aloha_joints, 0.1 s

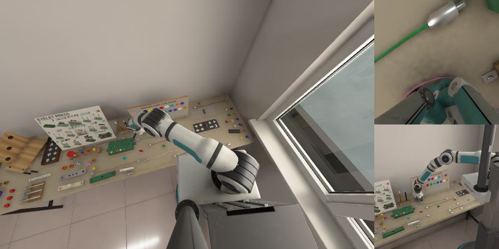R joints -53 83 58 -22 30 60, 513 529 13, 26 5 -96, 95 18 27, 22, tips 0 31 90, -17 8 108, 7 11 147, -7 11 147, 4 3 128. Torso joints 869. Base. Camera 7 185 997, 48 -4 -88, -8 -100 0
[-0.927, 1.441, 1.007, -0.375, 0.520, 1.048, 0.14, 0.000, 0.031, 0.090, -0.017, 0.008, 0.108, 0.007, 0.011, 0.147, -0.007, 0.011, 0.147, 0.004, 0.003, 0.128, 0.869, 0.000, 0.000, 0.000]

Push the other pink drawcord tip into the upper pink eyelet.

[-0.934, 1.433, 1.027, -0.336, 0.527, 1.023, 0.04, 0.000, 0.028, 0.101, -0.021, 0.007, 0.097, 0.008, 0.008, 0.146, -0.005, 0.007, 0.145, 0.016, 0.005, 0.112, 0.869, 0.000, 0.000, 0.000]
